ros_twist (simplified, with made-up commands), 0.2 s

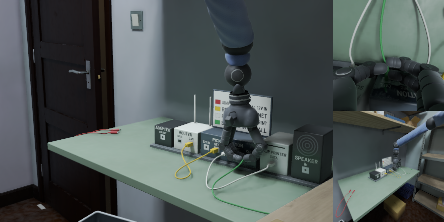R 847 -396 41, 5 -8 -100, -26 96 -9, 0, tips 0 -14 158, 15 4 159, -15 9 160. Base. Camera -67 -1240 474, 58 78 -22, 80 -60 0

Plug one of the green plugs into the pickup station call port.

twist: {linear: {x: 0.005, y: 0.002, z: 0.000}, angular: {x: -0.03, y: -0.02, z: -0.02}}
gripper: {position: 0.000}
thumb: {thumb_x: 0.000, thumb_y: 0.000, thumb_z: 0.000}
index: {index_x: 0.000, index_y: 0.000, index_z: 0.000}
middle: {middle_x: 0.000, middle_y: 0.000, middle_z: 0.000}
cmd_vel: {linear: {x: 0.000, y: 0.000}, angular: {z: 0.00}}
